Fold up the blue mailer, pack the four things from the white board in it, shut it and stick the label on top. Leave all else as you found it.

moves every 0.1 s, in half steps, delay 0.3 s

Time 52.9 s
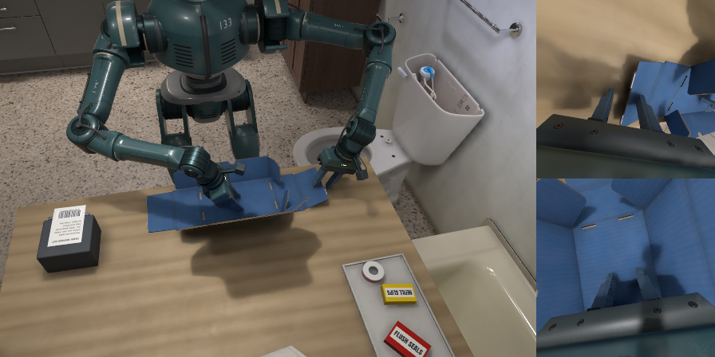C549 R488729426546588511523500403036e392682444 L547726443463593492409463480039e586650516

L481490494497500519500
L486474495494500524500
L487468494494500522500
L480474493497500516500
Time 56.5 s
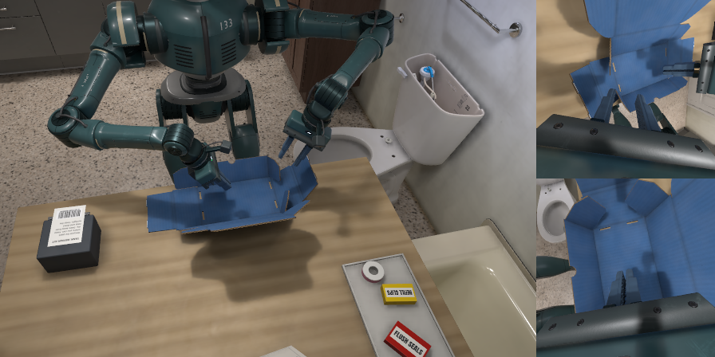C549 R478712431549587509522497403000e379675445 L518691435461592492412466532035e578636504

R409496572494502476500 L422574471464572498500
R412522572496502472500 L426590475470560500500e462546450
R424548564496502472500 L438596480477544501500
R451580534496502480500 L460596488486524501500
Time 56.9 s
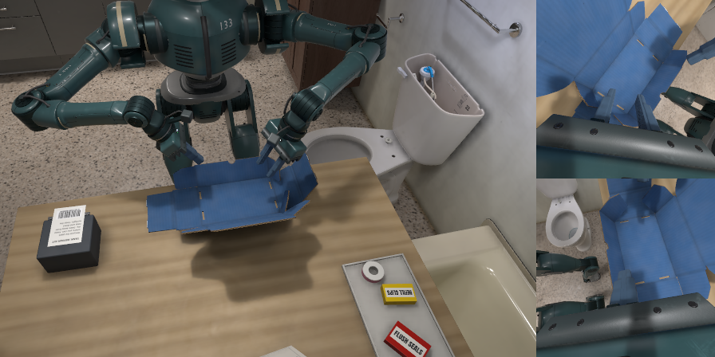C549 R459703444561579504518490402000e353672458 L502697430458590491447483583035e572641494

R477600501498502490500 L477588493
R498588472 L490556496497502500500
R506562457
R507532468500500500500
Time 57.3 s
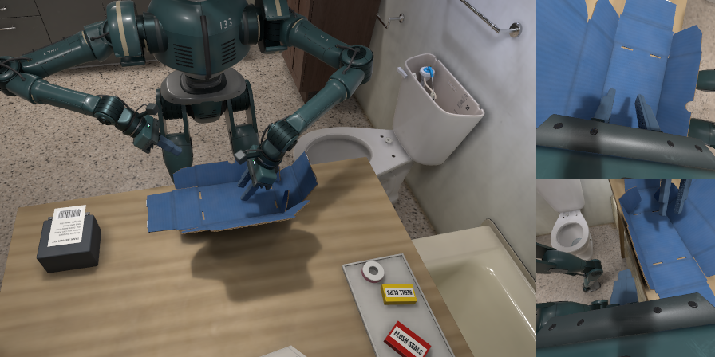C549 R444712457574567499514483402000e333666482 L489716426454588491478499598035e565652484

R502512489
R500500497500500500500
hold
R500500500
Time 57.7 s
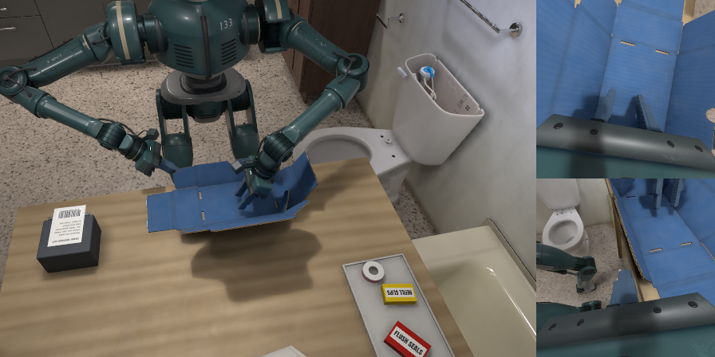C549 R444726451576565499513483402000e336672480 L487723425454588490479500598035e563655483

hold
hold
hold
L500498500
hold
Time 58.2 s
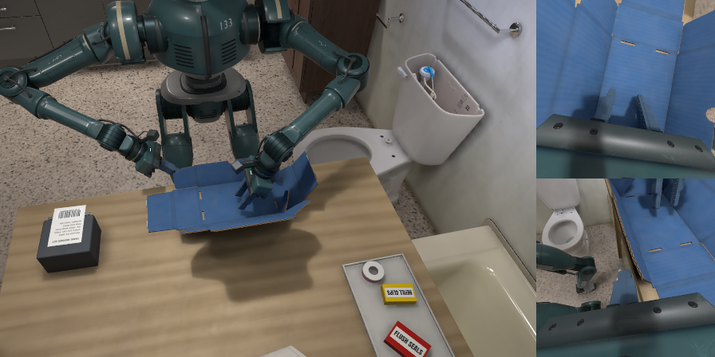C549 R444726450576565499514483402000e336672480 L488723425454588490479500598035e563655483

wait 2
L496516502
L493528502
R500500500 L496528502
R501498496 L500522500
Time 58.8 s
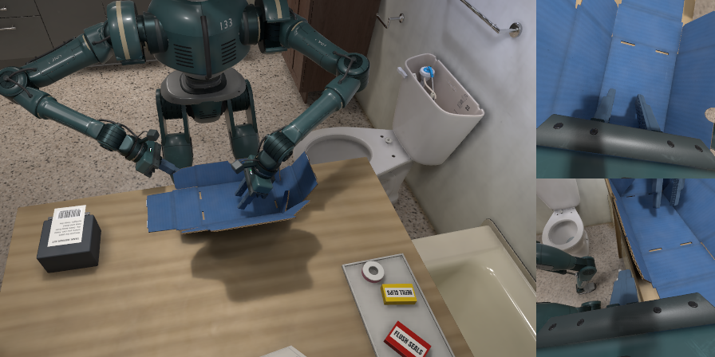C549 R444726450576565499513483402000e336672480 L488723425454588490479500598035e563655483

R504492471501498501500e510502482 L500522500
R509486444504498501500e519508469 L500528500
R520478435509496502500 L501530501
R532474443513494503500
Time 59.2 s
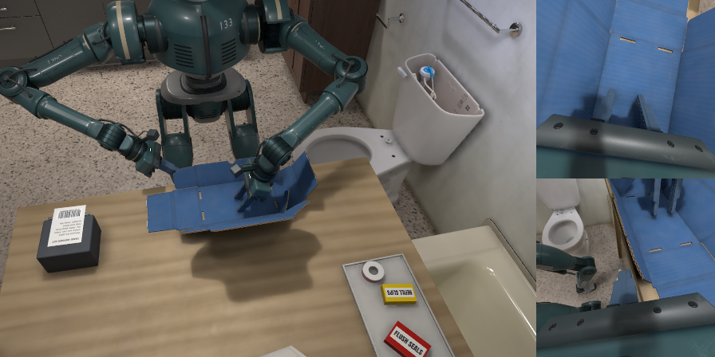C549 R444726450576565499513483402000e336672480 L487727425454588490479501598035e562658483

R550474459516492503500
R562480475514494502500
R568492496511496502500
R566504516510496504500
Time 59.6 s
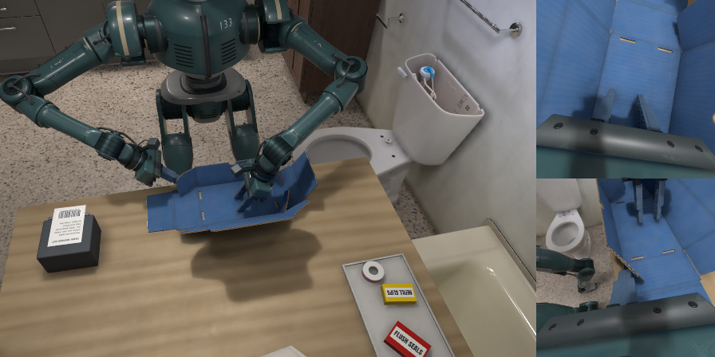C549 R448722439574567506517489402000e342675471 L487727425453588489479501598035e563658483

R554514535
R541520542503500500500
R523514528
R505506507
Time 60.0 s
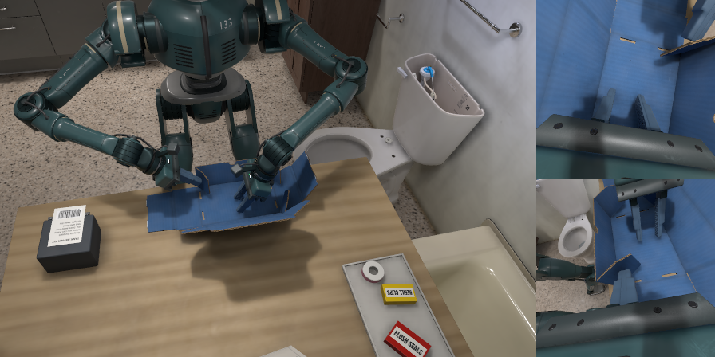C549 R461720438572567515521499402000e354680461 L487727425453588489479501598035e563658483

R477492472
R452484449
R431486452
R420496464502498504500
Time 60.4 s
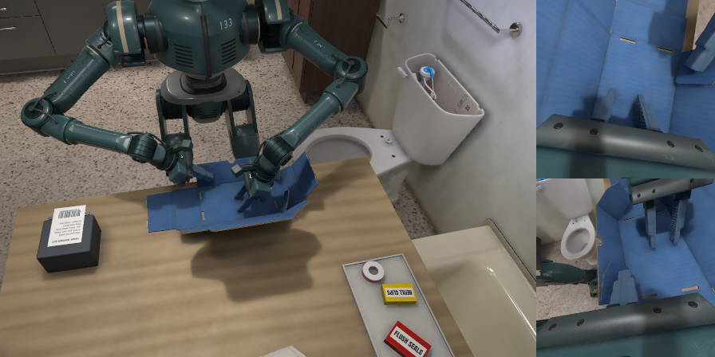C549 R467722444572567516521500402000e357683460 L487727425453588489479501598035e563658483

R426496448502496513500
R442492421504496520500
R466498403505498515500e535486461
R483512396503498508500
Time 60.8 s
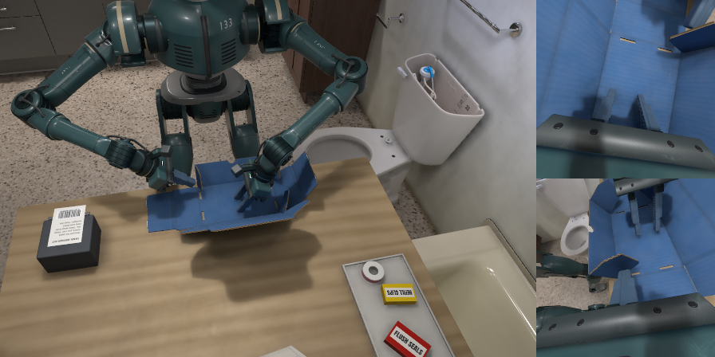C549 R453719435572568516522500402000e350678464 L487727425453588489479501598035e563658483

R491522393503498503500
R498524394503500500500
R511532400504502493500
R526536413502502486500
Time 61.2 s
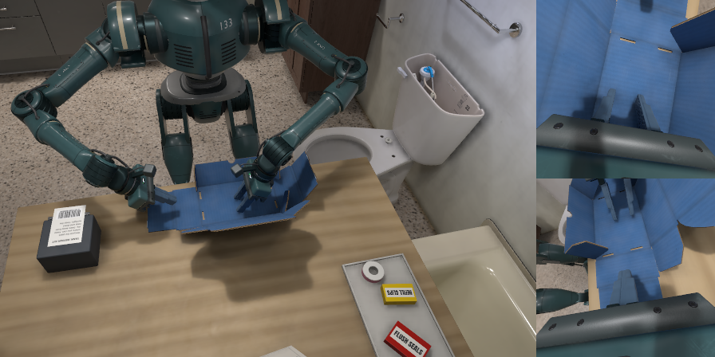C549 R444719417564574520524505403000e355676458 L487727425453588489479501598035e563658483

R548532449502500486500
R562522488
R544504526497504497500
R513488552491506498500
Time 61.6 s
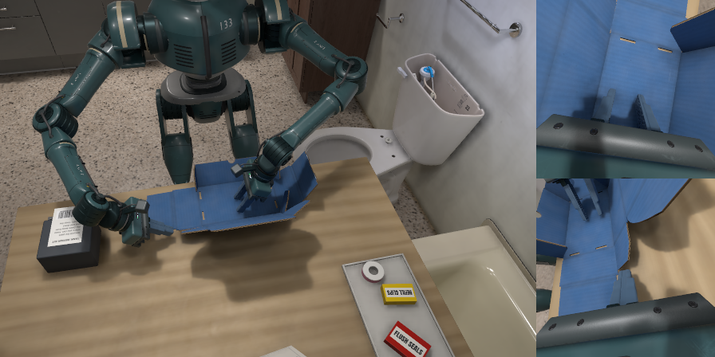C549 R446725397568570522524506403000e372680449 L487727425453588489479501598035e563658483

R502474561483508495500
R513468557476512494500
R531468549473512492500
R546474541473512492500
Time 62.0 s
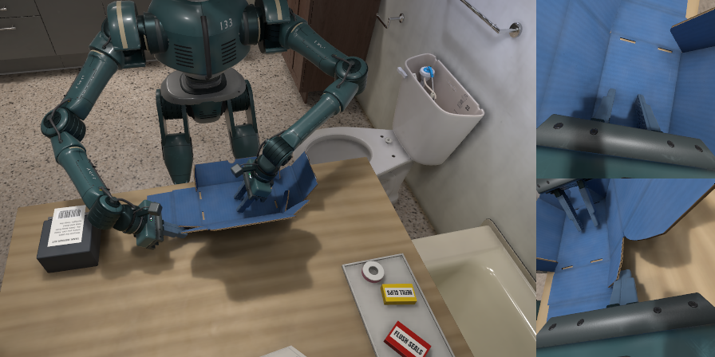C549 R454725400572567519523503403000e371682450 L487727425453588489479501598035e563658483

R561488528475512492500
R570502511480510493500
R568518493488504495500
R555526480
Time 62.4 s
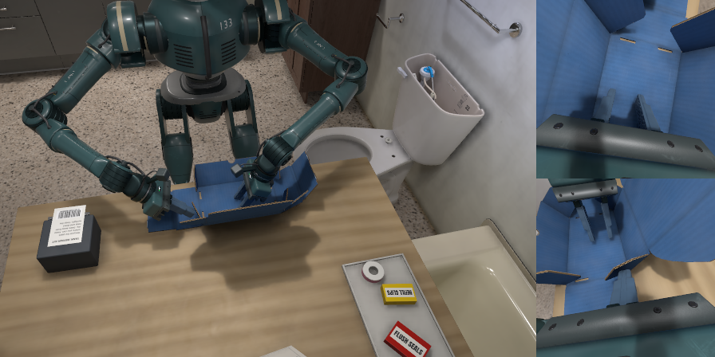C549 R459719411575566499513483402000e359681457 L487727425453588489479501598035e563658483

R532522483
R507508493
R469488507
R437476514
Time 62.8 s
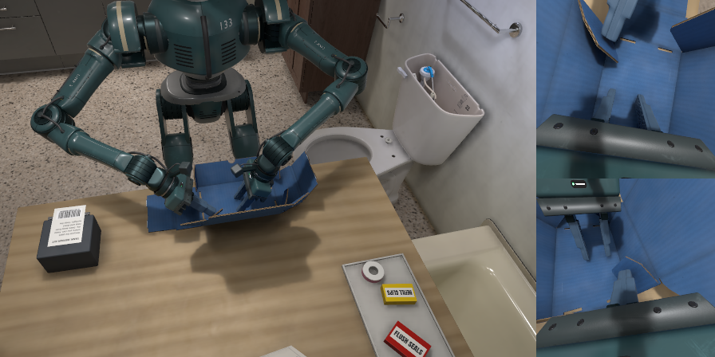C549 R473721411577562489508472404000e366684454 L487727425453588489479501598035e563658483

R419486500
R423500485
R452504484
R483504493
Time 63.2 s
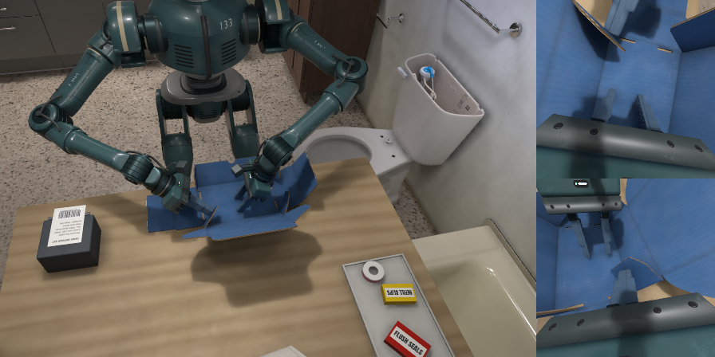C549 R468719412577562489508472404000e361683456 L487727425453588489479501598035e563658483

hold
hold
hold
hold
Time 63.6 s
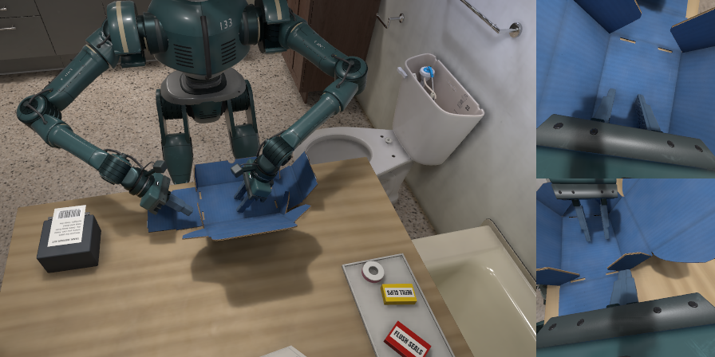C549 R457719410578562489509472404000e354681461 L487727425453588489479501598035e563658483

R501502496
R502504494
R502504494
hold
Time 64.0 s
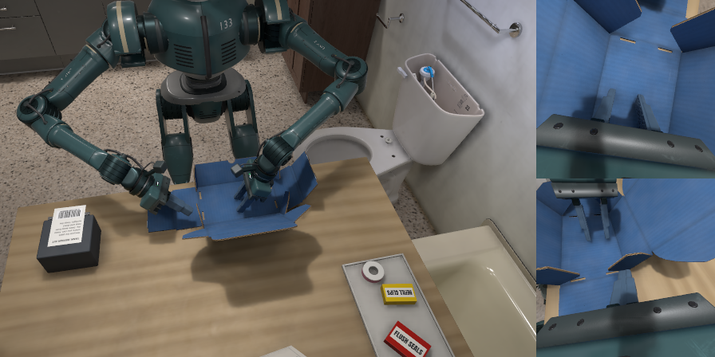C549 R457719410577562489509472404000e354681461 L487727425453588489479501598035e563658483

hold
R478498507524518516540
R454496518548536530500
R446494522556546536500
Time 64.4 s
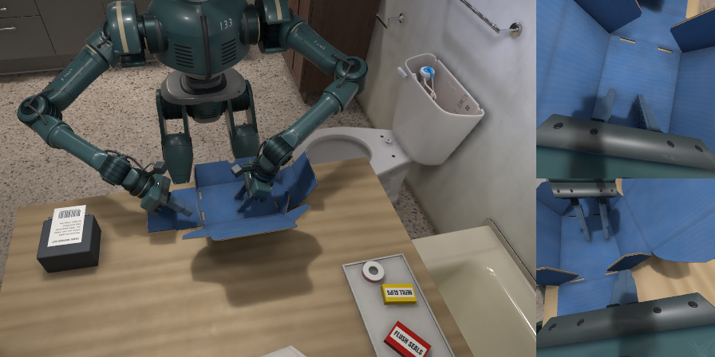C549 R457719410577562489509472404000e355681461 L487727425453588489479501598035e563658483

R449498521553550537500
R449502516549556535500e499464489
R450506514545560534500
R454514510542564532500
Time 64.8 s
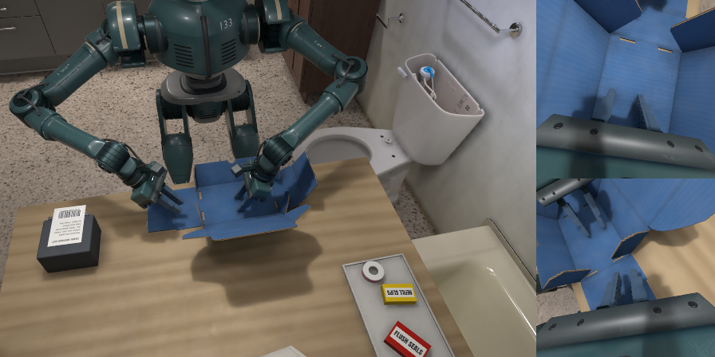C549 R448717414560580494485503401022e353675459 L487727425453588489479501598035e563658483

R458522505537566530500
R459528501530570529500
R460532500526572528500
R463536499521570527500
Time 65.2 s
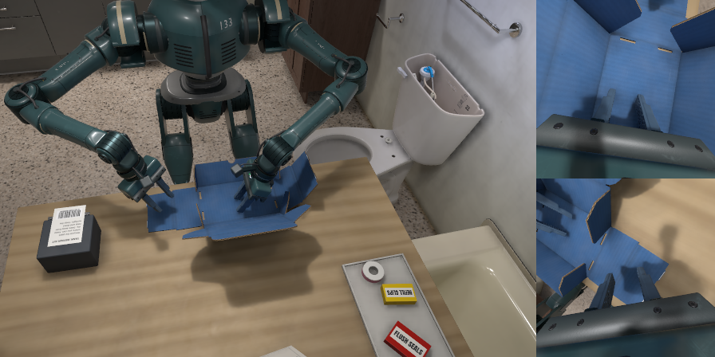C549 R438719417537593499440523423040e353669457 L487727425453588489479501598035e563658483

R467540498518562524500
R481540497511538515500
R494540498
R501526499500502500500
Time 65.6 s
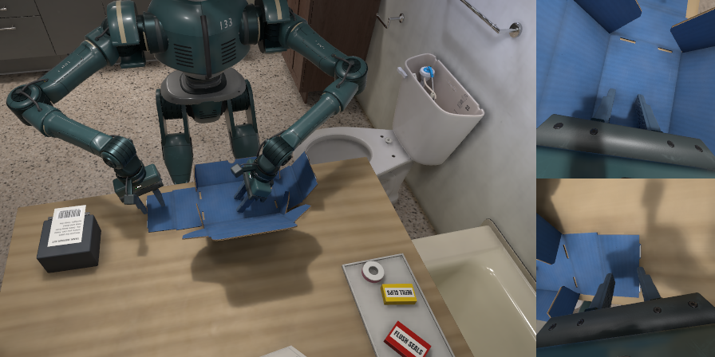C549 R429725418517598502407517467040e355669455 L487727425453588489479501598035e563658483

hold
hold
R507510495
R512504495
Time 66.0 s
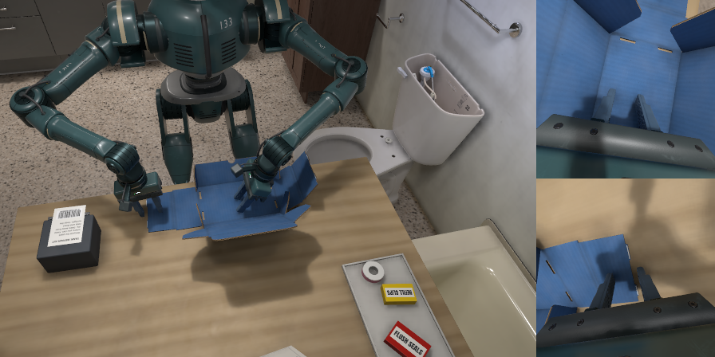C549 R427730418513599503403513479040e357670455 L487727425453588489479501598035e563658483

R527502497
R534502501
R526502501
hold
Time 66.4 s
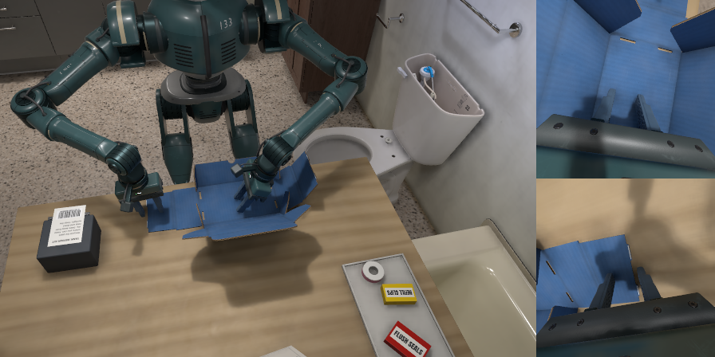C549 R429730418512599503403513479040e358670454 L487727425453588489479501598035e563658483

hold
R521494500502498483500
R523486501504498471507
R524476503507498468500
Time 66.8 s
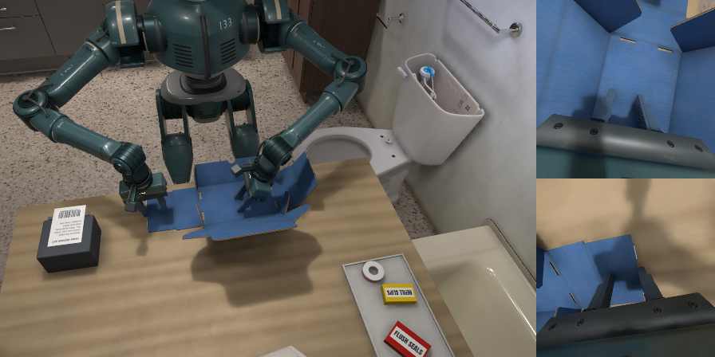C549 R430730418511599503403511479043e360671453 L487727425454588489479501598035e563658483

R524470503507498471500
R530466505506498478500
R536466508
R540470509e509488490
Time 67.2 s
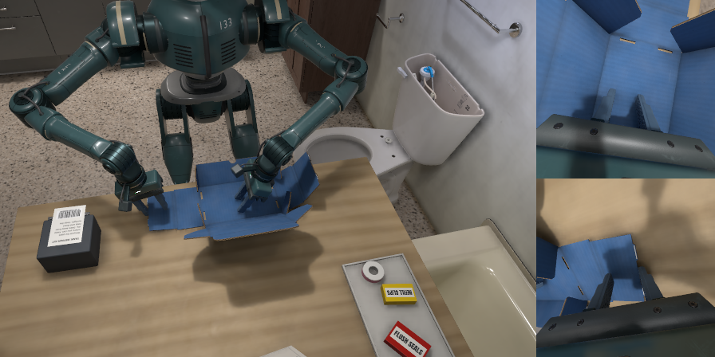C549 R431726418524597505405525480044e356671455 L487727425454588489479501598035e563658483

R543478509
R545486510
R539494508
R496500499501498490500
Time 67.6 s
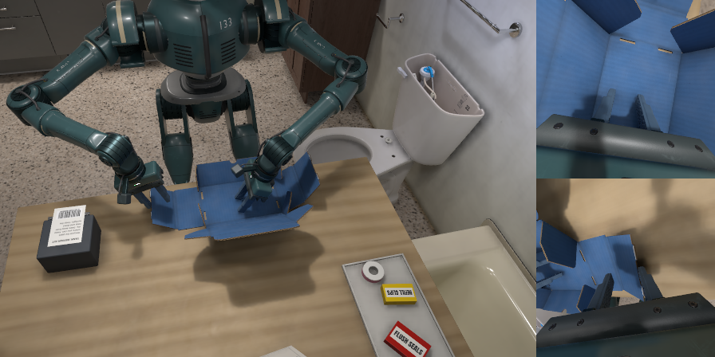C549 R435718419528596506406529480044e356668455 L487727425454588489479501598035e563658483

R450510487501498490500
R435540483502498491500
R450566485502500494500
R475564492502500494500
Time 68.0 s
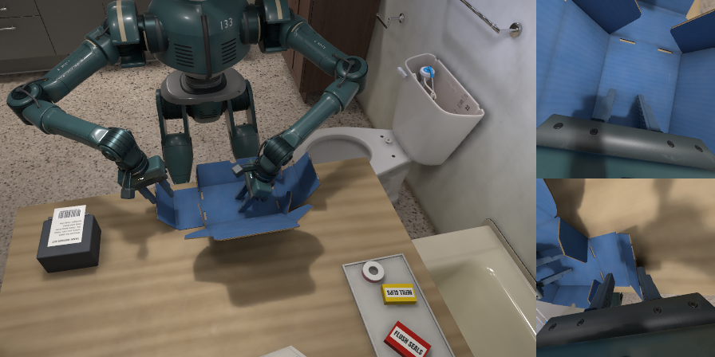C549 R436715419531595507407532480040e357667454 L487727425454588489479501598035e563658483

R496538496
R503516497500500497500
hold
hold
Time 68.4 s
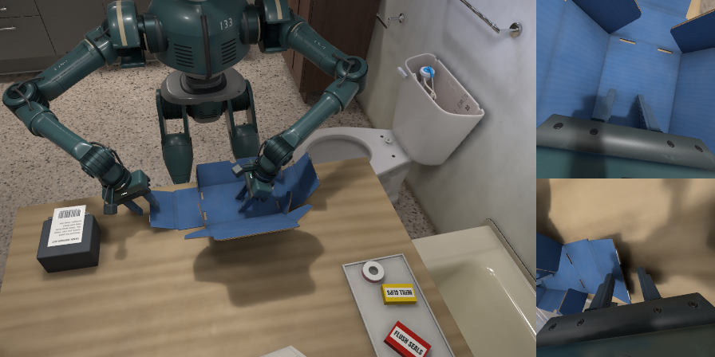C549 R427726417536593508409537480040e350670460 L487727425454588489479501598035e563658483

hold
R507502498501500496500
R514504499502500491500
R520504502502500491500
R521500500504500490500
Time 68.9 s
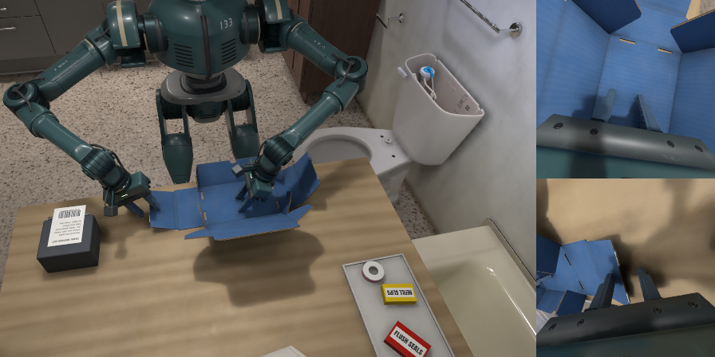C549 R427727417536593508409537480040e350671460 L487727425454588489479501598035e563658483

R520488502505500483500
R513474501506500478500
R513470501506500478500
R520472502503500484500
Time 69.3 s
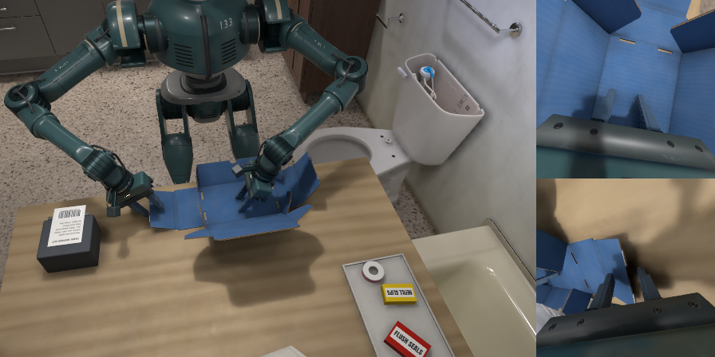C549 R431727418542590509412543480040e351672460 L487727425454588489479501598035e563658483

R534474506502500491500
R549472508
R549466508
R544460507500500503500
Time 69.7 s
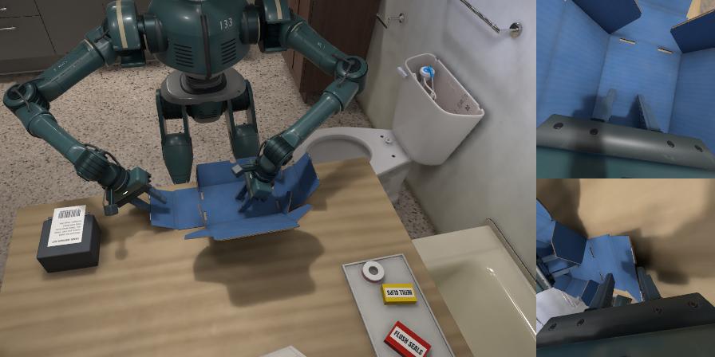C549 R434721418555583512419556482041e349672462 L487727425454588489479501598035e563658483

R544458507499500507500
R549460508499500510500
R553466510498500511500
R557474511497500513500
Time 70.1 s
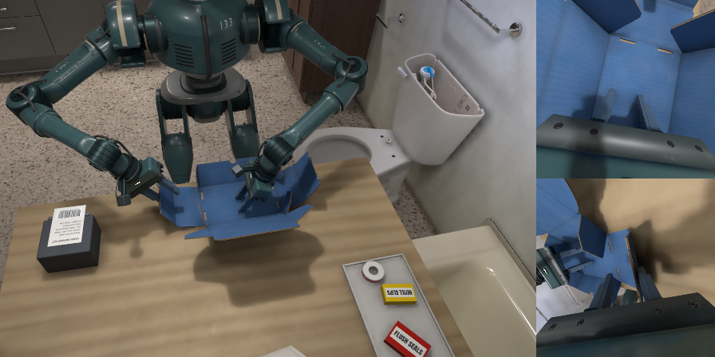C549 R444713421555583512419556482041e353671458 L487727425454588489479501598035e563658483

R560482511498500511500
R562490512498500511500e557482465
R560498511498500511500
R551502508499500510500
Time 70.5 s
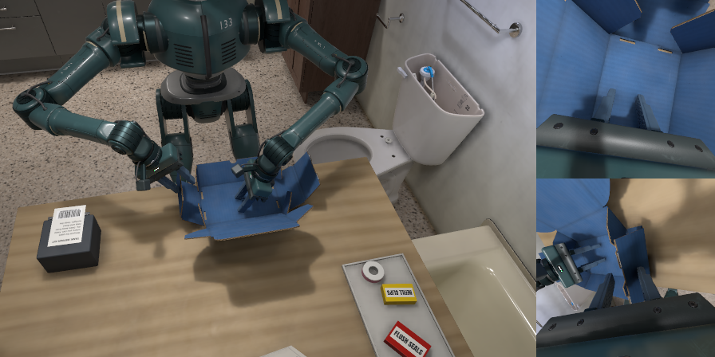C549 R455705423547587510415549481041e363668450 L487727425454588489479501598035e563658483

R507500498
R455494487
R429494480500500500500
R428500482500500503500
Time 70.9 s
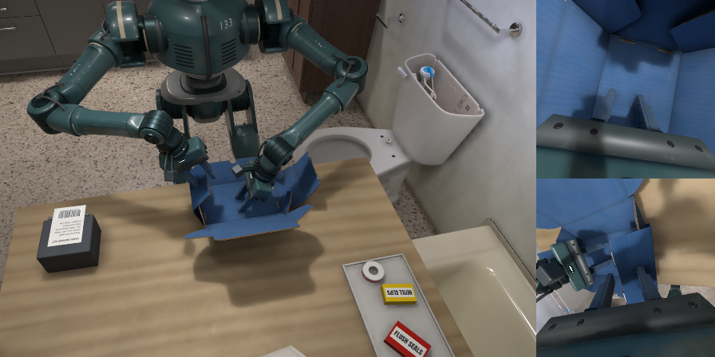C549 R467703426540591509411541480040e375665444 L487727425454588489479501598035e563658483

R429504480499500504500
R434504481499500504500
R455504487
hold
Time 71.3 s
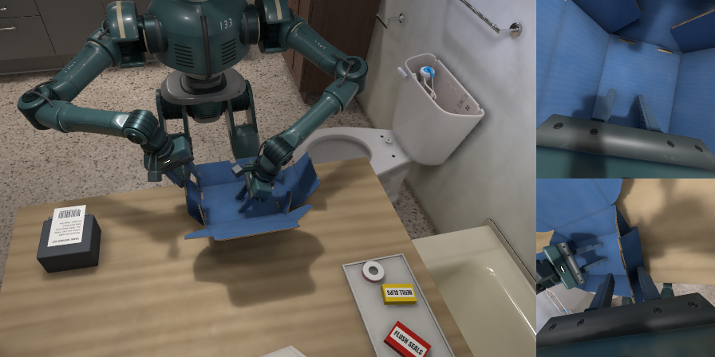C549 R455702423538592508410539481040e366664447 L487727425454588489479501598035e563658483

hold
hold
R503464497496490502540 L503486503501500499528
R505432497490474502540 L512444505503498500500
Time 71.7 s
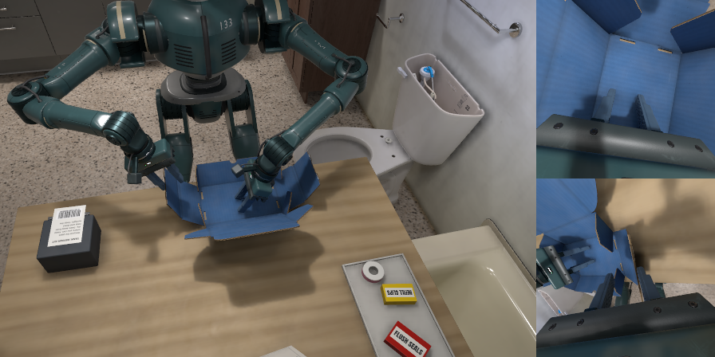C549 R446702421537593508409538480040e360663451 L487727425454588489479501598035e563658483

R518442500479448503540 L521406503499494501500e524448521
R529476504469426502540 L536400508500488500500e530444529
R534496504466416502540 L562412512503466503500e547448552
R534500504466414505532 L587428516507442507500e561460576
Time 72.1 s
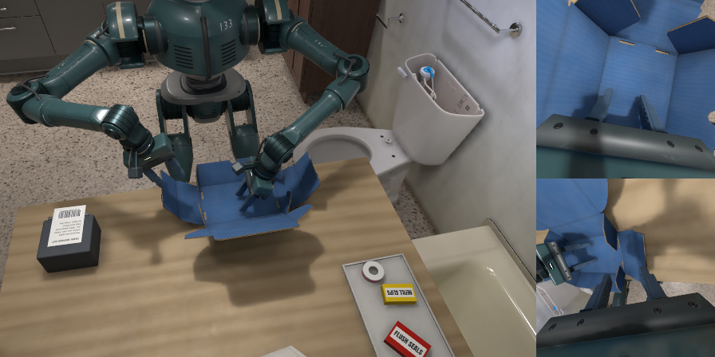C549 R446695420535593508411536471054e362660449 L488722425454588490478499598049e564655484

R536498505468414506500 L606446522508424512500e568468598
R534504504471414506500 L613458523509416516500
R526526501475420507500 L615464524507414522500
R518550500478428510500 L616468523506416527500
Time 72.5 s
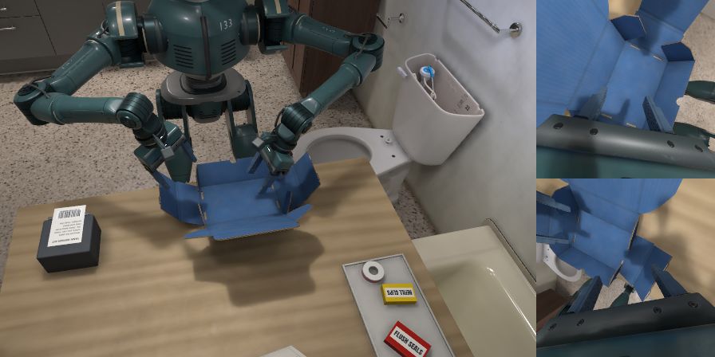C549 R453692421530595505444522420090e370658445 L501703428456588481455497589063e574644495

R510568501484442509500 L615484522505420531500
R504566501489458509500 L611506516505426534500
R499542499495478506500 L598532513503436532500
R499516499 L591550509500444533500
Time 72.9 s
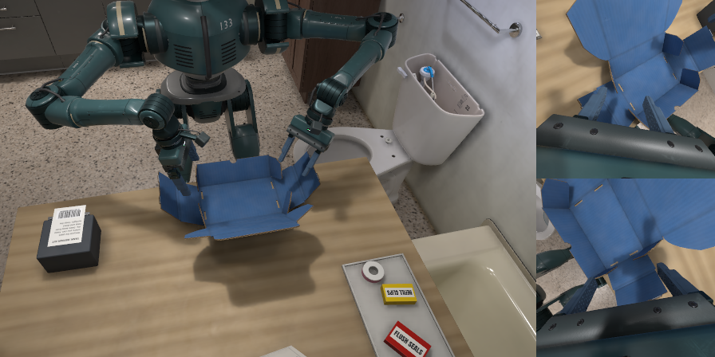C549 R459697422522598502499502400104e377659442 L526695433461582459413482546063e587643520

L585560506500450533500
L578560505500458530500
L547538504500474518500
hold
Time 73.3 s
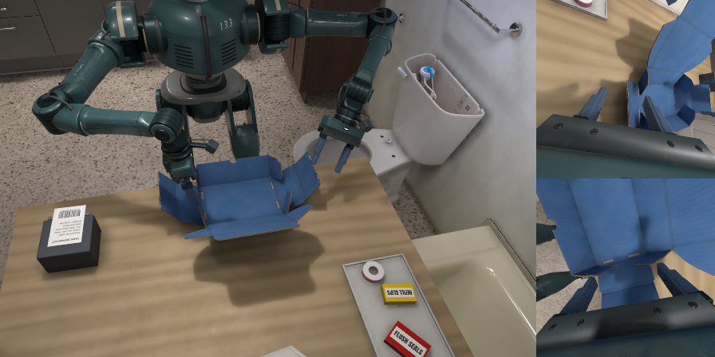C549 R459706422517599501519498402104e379662442 L548699436465574443409458500063e591650539

L501500499
hold
hold
hold
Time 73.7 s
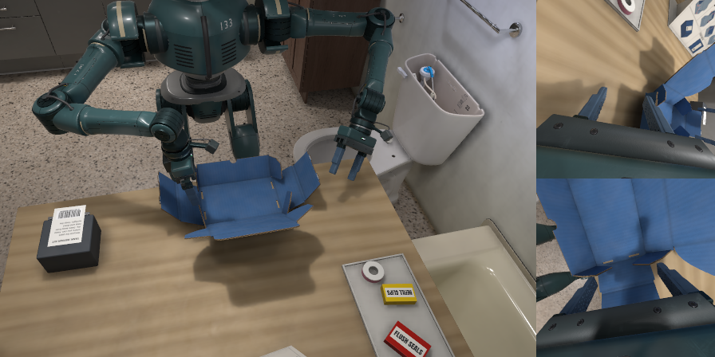C549 R459706422517599501519498402104e379662442 L559708436467569436418445482063e591653544

hold
R499500501 L497500500
hold
hold
hold
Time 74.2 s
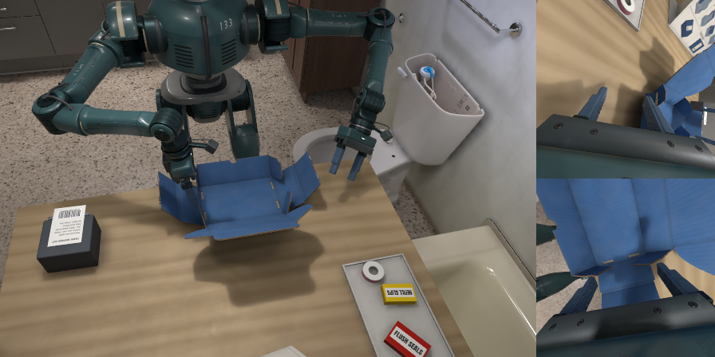C549 R459706422517599501519498402104e379662442 L559708436468569436418445482063e591653544

R503510503 L490520499499500501500
R506522505 L479538500499500504500
R507528507 L467542498e501500477
R506526505 L463534494e501498474
R503516503 L464520492e501498474
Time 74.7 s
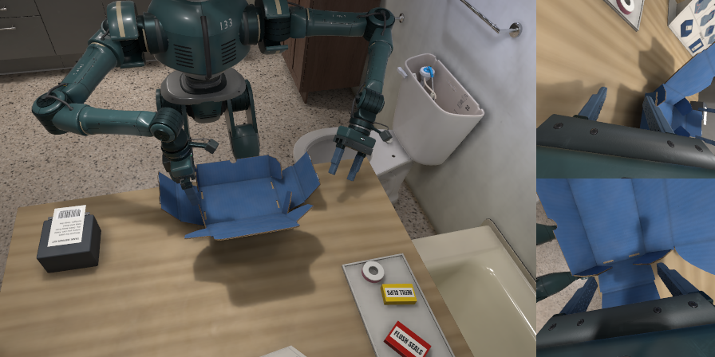C549 R459707422517599501519498402104e379663442 L558709436467569435418445483063e591653543

L466508494e500498479
L465486491
R500510503500500500500 L463468491499498501500
L460464491
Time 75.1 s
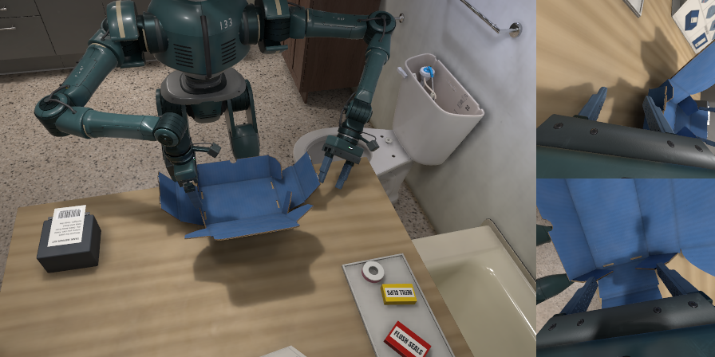C549 R460710423517598501519498402104e379665442 L550716435466569436419444483063e591653538

L458466490500500503500
L455472487
L450478487500500500500
L448484486500500494500e492490458
